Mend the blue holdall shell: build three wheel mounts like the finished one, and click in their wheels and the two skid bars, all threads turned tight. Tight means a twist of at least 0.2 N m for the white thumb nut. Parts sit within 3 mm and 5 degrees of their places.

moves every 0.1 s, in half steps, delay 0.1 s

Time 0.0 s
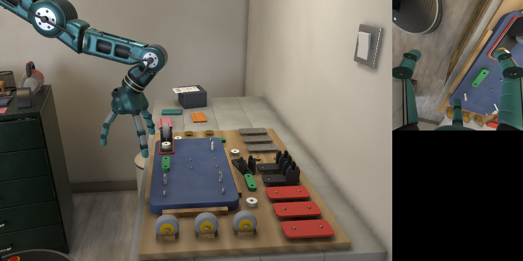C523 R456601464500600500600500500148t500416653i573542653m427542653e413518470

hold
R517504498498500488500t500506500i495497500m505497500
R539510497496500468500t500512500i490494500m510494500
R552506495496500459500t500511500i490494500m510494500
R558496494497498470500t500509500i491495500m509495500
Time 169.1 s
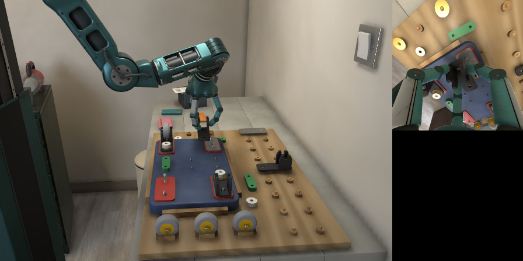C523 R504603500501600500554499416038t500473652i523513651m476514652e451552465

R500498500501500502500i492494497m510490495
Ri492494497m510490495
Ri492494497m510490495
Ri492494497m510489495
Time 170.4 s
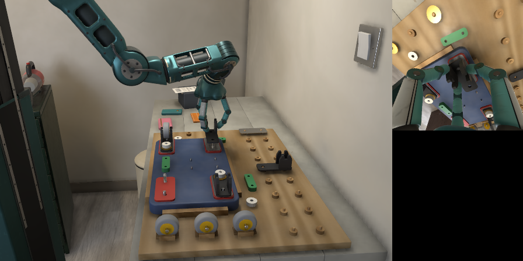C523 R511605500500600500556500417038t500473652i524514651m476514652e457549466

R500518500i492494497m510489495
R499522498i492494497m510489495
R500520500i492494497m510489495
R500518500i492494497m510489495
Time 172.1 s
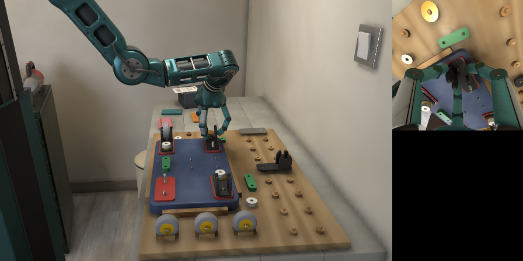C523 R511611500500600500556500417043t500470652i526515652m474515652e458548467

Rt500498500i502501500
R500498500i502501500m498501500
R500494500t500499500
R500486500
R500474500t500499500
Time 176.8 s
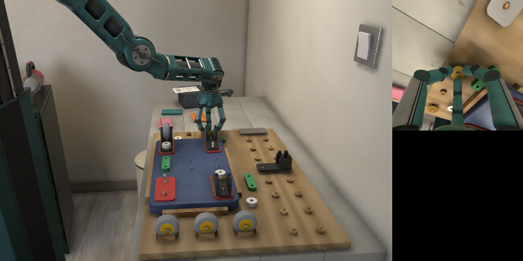C523 R511621531500600500506500400021t500481652i517510652m484509653e459543481

Ri496498500
Ri496498500
Rt500499500i496498500
Ri496497500
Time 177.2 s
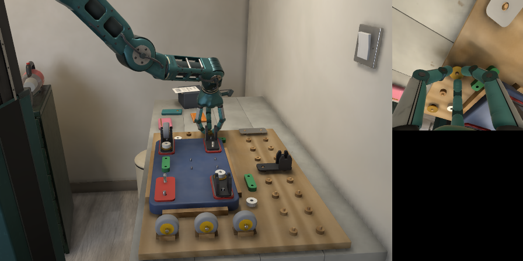C523 R512621531500600500506500400022t500479652i514508652m482510653e459543481

Ri495497500
Rt500503499i496497497m505497498
Rt500506498i493496496m508495497
Rt500506498i493496496
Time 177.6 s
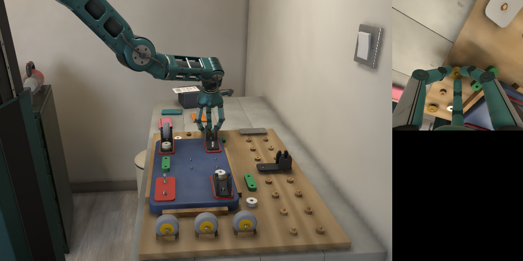C523 R512621531501600500506500400020t500479652i512507653m482510652e459543481

hold
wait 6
R498502501
R498498501
R498494501
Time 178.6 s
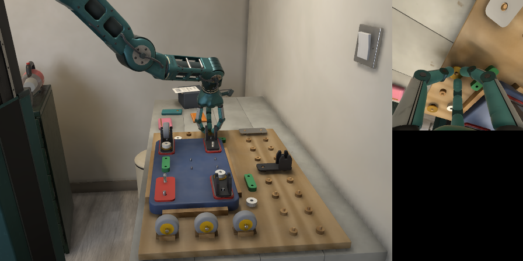C523 R512621531500600500506500400017t500483651i512507653m483510652e459543481

R498488501t500502500i494497497m505497498
R498484501t500501500i495497497m504498498
R498484501i494497497
R500484500i495497497
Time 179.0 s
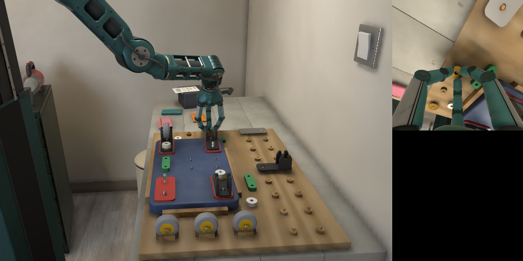C523 R511619531500600500506500400017t500482652i512507653m484509652e458544481

R502476499
R501462497
R500450491500506500500i496498498
R498442480500512500500
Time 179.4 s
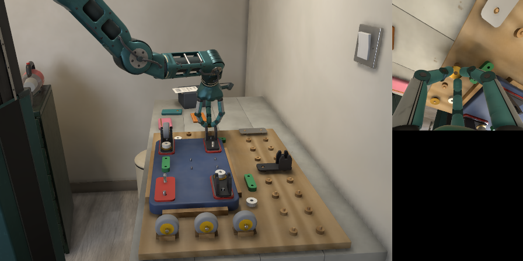C523 R511614531500600500506500400017t500482652i512507652m484509652e457545480

R497446465500522500500
R496456450498532501500t500503499i495497498m505497498
R493470433499542503500t500503498i494497497m506497497
R493484420500548500500t500504498
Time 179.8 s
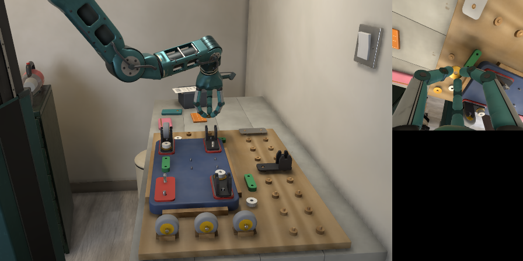C523 R511603525500600500491500400017t500482652i511507652m484509652e452550475

R492496409500552500500
R489500404498554501500
R489500404498552501500
R489500408498548501500
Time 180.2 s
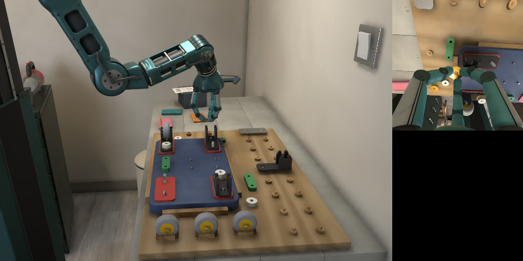C523 R509601506500600500456500410017t500482652i511507652m484509652e442556465

R489504422498542501500
R491512441497532499500
R493520463497520499500
R497526481500510500500t500502499i496498498m504498498
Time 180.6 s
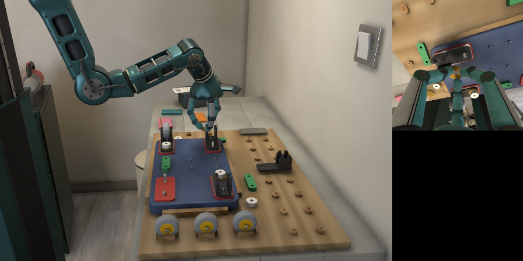C523 R507602490500600500431500427017t500482652i511507652m484509652e433559459

R500526491
R501520497
R500512500
hold
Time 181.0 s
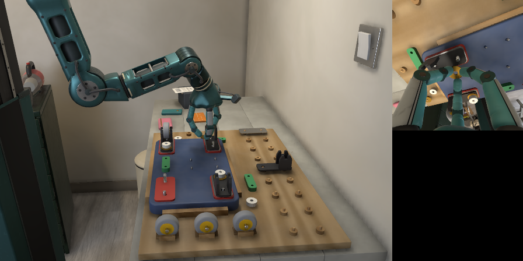C523 R507607487500600500428500431017t500481652i511507652m484509652e431560458

hold
hold
hold
hold
R514502492
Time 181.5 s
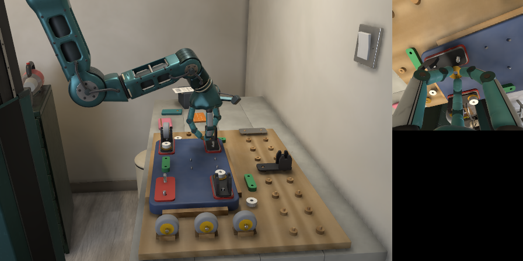C523 R507607487500600500428500431017t500481652i511507652m484509652e431560458

R528502485501500497500
R530502484503502496500
R520502487
R511504494
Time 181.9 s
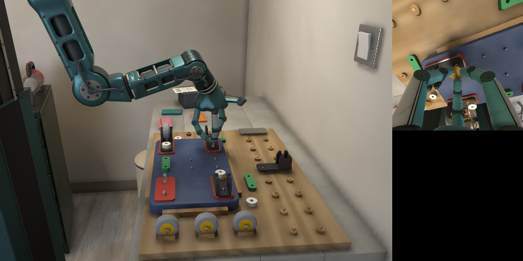C523 R511608485501600501428502431017t500481652i511507652m484509652e434559458

R502508499
R498508501
R498506501
R500504500
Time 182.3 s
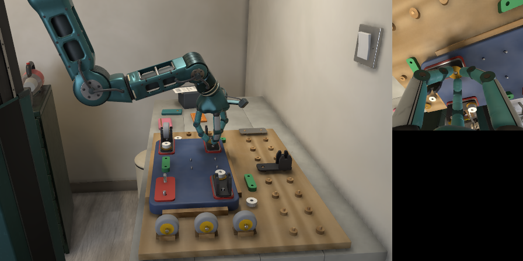C523 R512609484501600501428502431017t500481652i511507652m484509652e435559458

hold
hold
hold
R500510500
R500520500
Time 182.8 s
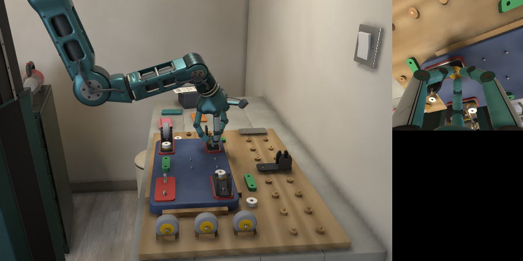C523 R512610484501600501427502431017t500481652i511507652m484509652e434559458

R500520500
R500512500
hold
hold
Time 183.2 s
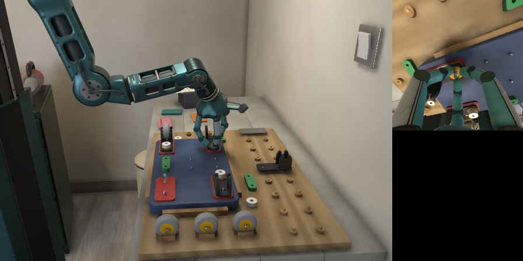C523 R512613484501600501427502431017t500481652i511507652m484509652e434559458

hold
Rt500500499i499500499m502499499
Rt500497500i505503500m498501500
Rt500494501i510506501m495503501
Rm494503501
Rm495503501
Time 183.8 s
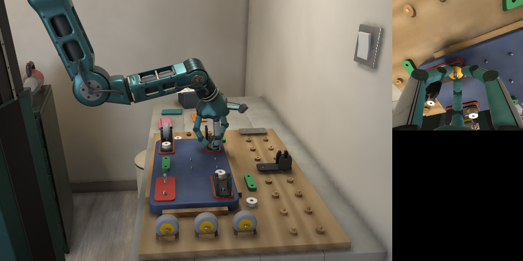C523 R512613484501600501427502431026t500477652i517510652m482510652e434559458

Rm496503501
hold
Rm499500500
R500496500m501500500
R500492500
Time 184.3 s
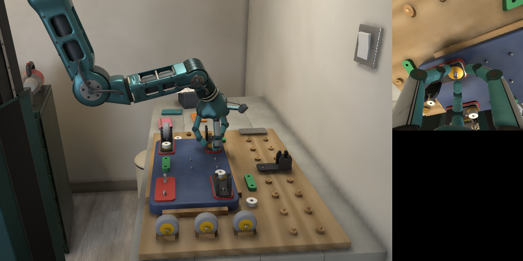C523 R512613484501600501427502431033t500476652i521512653m478513653e434559458

R498482501500498500500
R497470506500494500500
R483450527500484500500
R466436550500468500500
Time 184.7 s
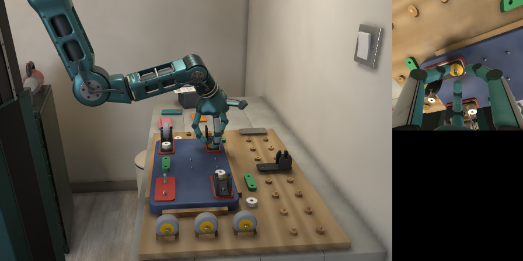C523 R512609485501600501429502430033t500475652i521512653m478512653e434559458

R442444577498448501500
R427466596498434501500
R418498601499428503500
R419528594499430503500
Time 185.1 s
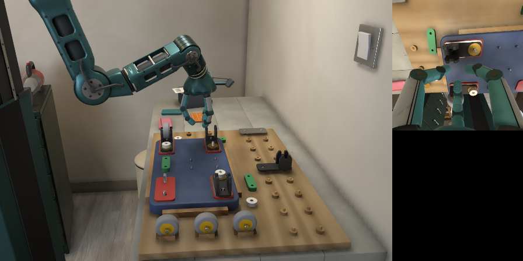C523 R501599499501600501456501410033t500475652i521512653m478512653e433559461

R429562575499440503500
R445582557500452500500
R463576536501468502500
R478552519501482502500
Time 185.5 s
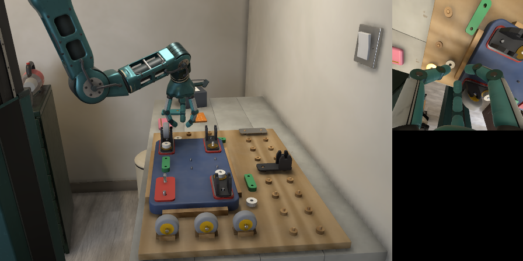C523 R486609515501600499498499400033t500475652i521512653m478512653e430560463

R492526507
R496510502
hold
hold
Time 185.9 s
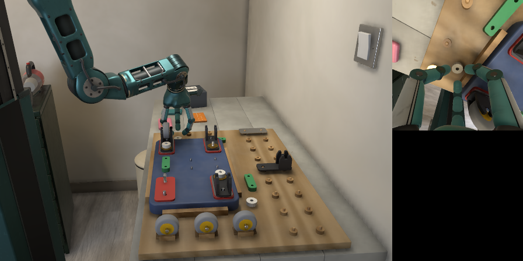C523 R483616518500600500506500400033t500475652i521512653m478512653e429560464

hold
R500508500500498500500
R499518498
R499526498
R500530500
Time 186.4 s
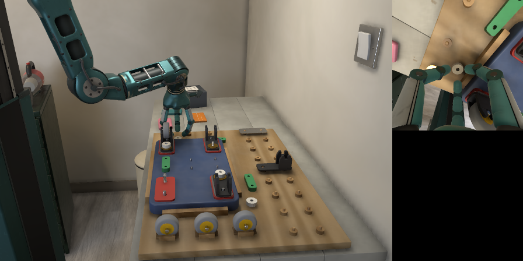C523 R483618518500600500507500400033t500475652i521512653m478512653e429560464

R500526500
R500518500
hold
hold
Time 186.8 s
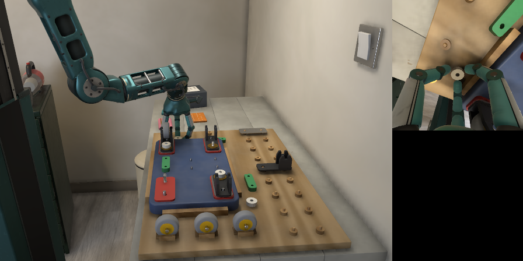C523 R483623518500600500507500400033t500475652i521512653m478512653e430560464

hold
Rt500506500i494497500m506497500
Rt500511500i490494500m510494500
R500502500t500503499i494497498m506497498
Rt500507496i488493494m511494494
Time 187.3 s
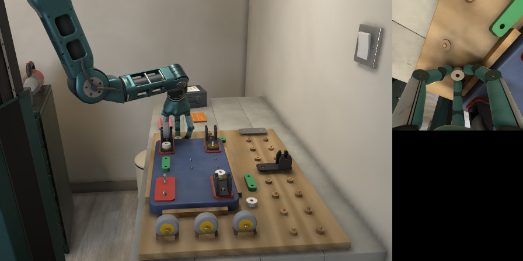C523 R483623518500600500507500400024t500481653i518511653m482510653e430560464

Rt500511494i483490490m516491490
Rt500513494i483490491m516491491
hold
R500498500t500511495
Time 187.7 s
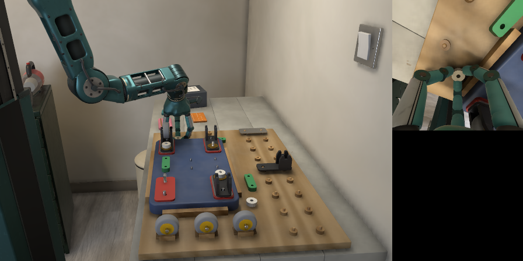C523 R483623518500600500507500400020t500482651i517510652m484509652e430560464

R500492500
R500486500
R500480500
R500474500
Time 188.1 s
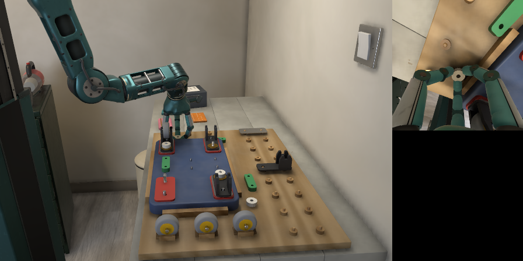C523 R483622518500600500507500400020t500482651i516510652m484509652e429560464

R504456498500502500500
R507432496500506500500
R517420486500518500500
R534424470500538500500
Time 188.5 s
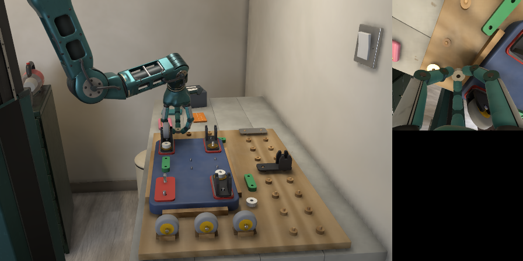C523 R484613517500600500505500400020t500482651i516510652m484509652e429560464

R552444449500558500500
R568470432500576500500
R573488417500586500500
R570492407500588500500
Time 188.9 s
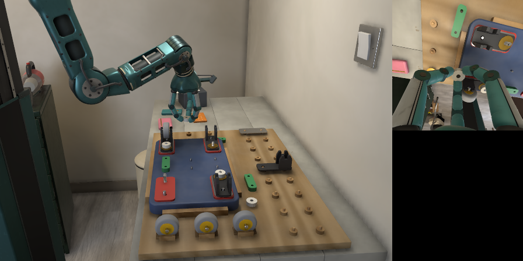C523 R494601508500600500467500406020t500482651i516509652m484509652e431560462

R560492413498578501500
R544496431497560499500
R527512454497538499500
R513534477499518498500
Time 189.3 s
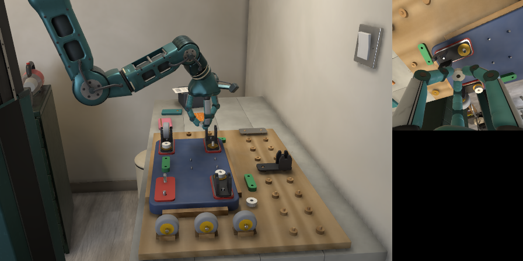C523 R506599491499600501422500437020t500482651i516509652m484509652e433559459

R502542492499506498500
R499536498
R498522501
R498510501
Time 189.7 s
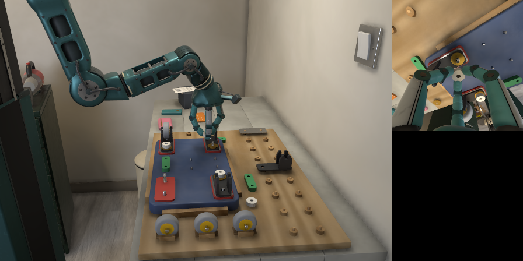C523 R508606488500600500417500444020t500482651i516509652m484509652e431560459

hold
R500500500
hold
hold
R515500494
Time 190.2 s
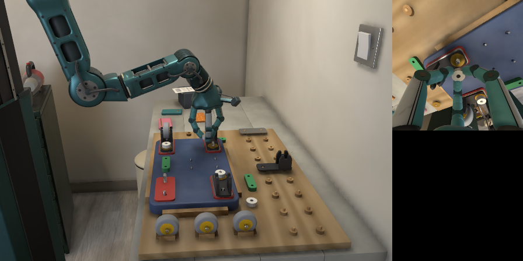C523 R508608488500600500417500444020t500482651i516509652m484509652e431560458

R527502490500502500500
R527502490
R517502493
R509504495
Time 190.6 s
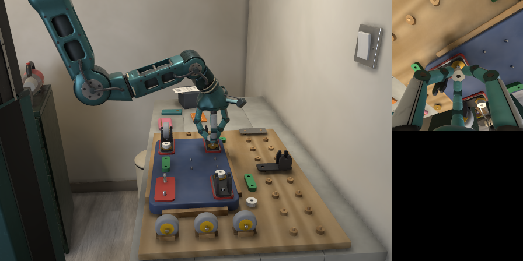C523 R512608486500600500417500445020t500482651i516509652m484509652e434559459

R502508499
R500508500
R500506500
R500506500498500501500
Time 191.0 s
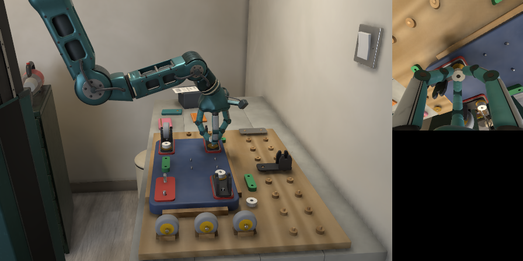C523 R513609486500600500417500445020t500483651i516510652m484509652e435559459

hold
hold
R500502500
R502502499i483490490
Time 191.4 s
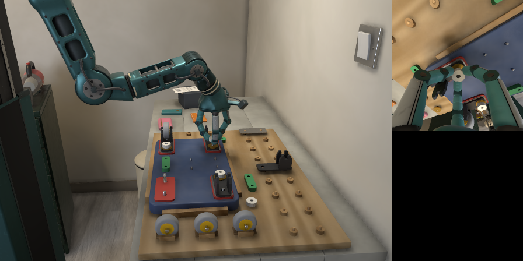C523 R513609486500600499417500445020t500483651i516510652m484509652e435559459

R503502501
R501502502
R499502503
hold
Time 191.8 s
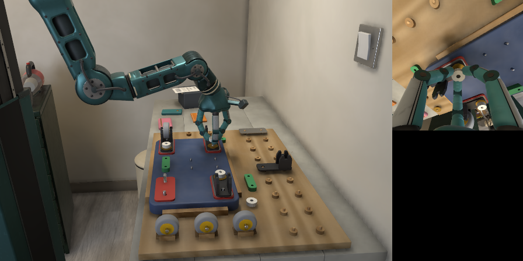C523 R513609486500600499417500445020t500482651i516509652m484509652e435559459

R498502501
R496502500
R497502499
R499500498
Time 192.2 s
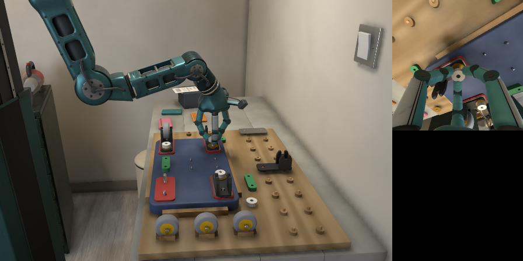C523 R512609486500600499417500445020t500482651i516509652m484509652e435559459

R501500497
R501500497
R504500498
hold
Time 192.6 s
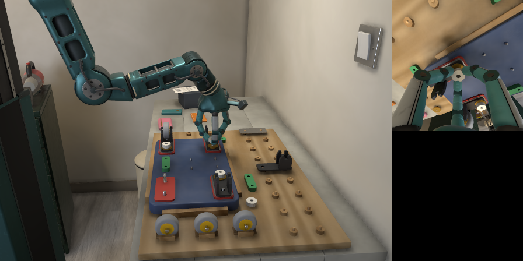C523 R513609485500600499417500445020t500482651i516509652m484509652e435559459

R503500501
R503500501
R501500502
R500502500
hold
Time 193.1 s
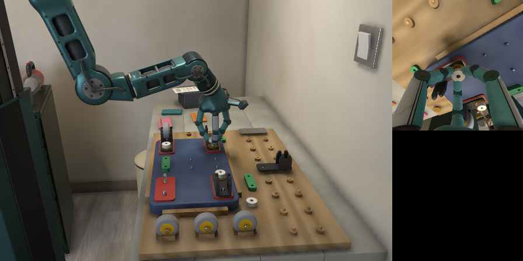C523 R513610486500600499417500445020t500482651i516509652m484509652e435559459

hold
hold
R500506500
R500512500
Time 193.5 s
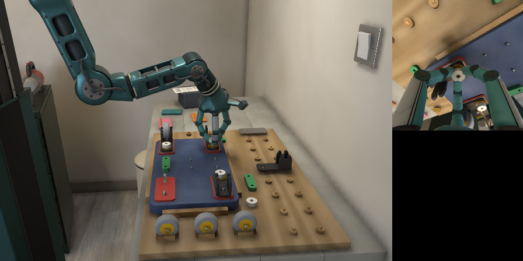C523 R513610486500600499417500445020t500482651i516509652m484509652e435559459

R500512500
hold
R500502500
hold
hold
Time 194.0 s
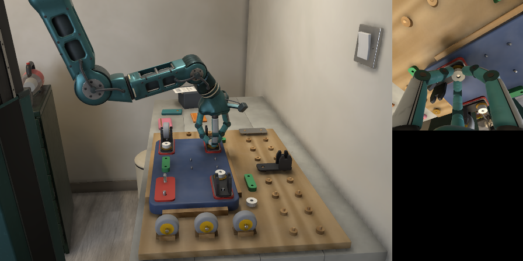C523 R513612486500600499417500445020t500483651i516509652m484509652e435559459

R499502498t500505498i492495496m508495497
R496502497t500500501i499500500m501500500
R493502495t500499500i501500500m499500500
R492502493t500499500i501501500m499501500
R492502493t500499499i502501500m498501500
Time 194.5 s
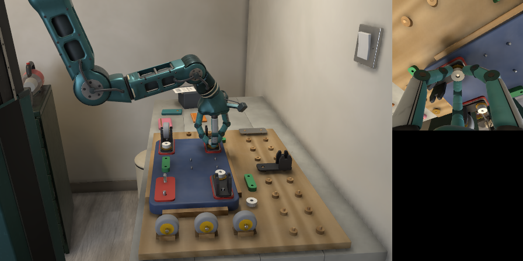C523 R512611485500600500417500445024t500480652i517510652m483510652e434559459

R490502494t500499499i503501500m498501500
R489502492t500493499i508504500m493504500
R489502492t500486499i512507500m488507500
R492502493t500483499i513507500m487508500
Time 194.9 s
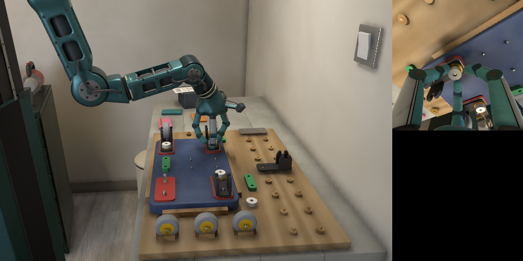C523 R511611484500600500417500444036t500472652i522513652m478512652e432560458

R494500494500502500500t500485499
R495498496t500497500
R494500494t500503501
R496500484
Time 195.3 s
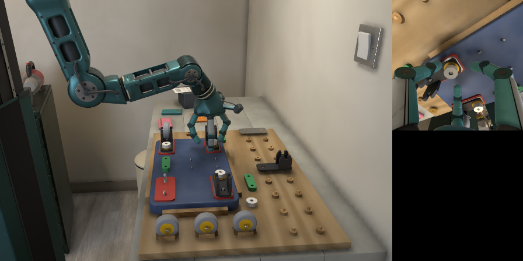C523 R509611483500600500416500445062t500458652i533519652m467519652e431560458

R495500473
R490500469t500501500
R485500472t500502500
R477500478
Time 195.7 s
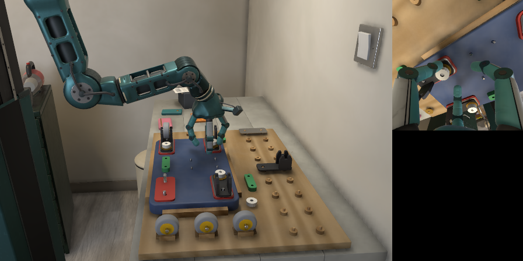C523 R508611478500600500416500445062t500458653i533519652m467519652e429560456

R469500489t500505499
R465502503t500506499
R466502516t500507499
R471502531t500506499
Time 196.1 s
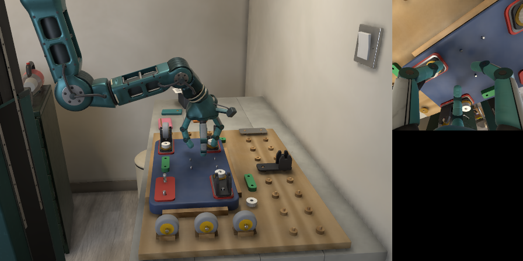C523 R503611476501600499416500446060t500462652i533519652m467519652e424561455

R485500540
R503502539t500497501
R520502532t500495501
R529502521t500492502
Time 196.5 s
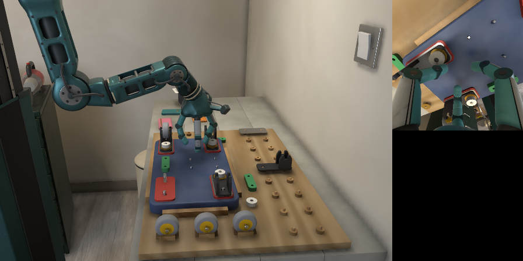C523 R500611482500600499416500445054t500471650i533519652m467519652e422561455

R536500508t500488503
R537500493t500486503
R540500481t500484503
R535500468t500485502
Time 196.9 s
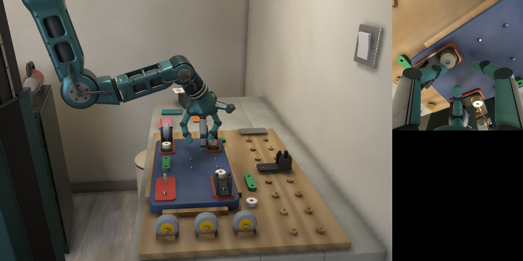C523 R505612485499600500417500444058t500464652i533519652m467519652e427561457

R518502465
R499500469t500502500
R487498475t500506500
R475498484t500507499
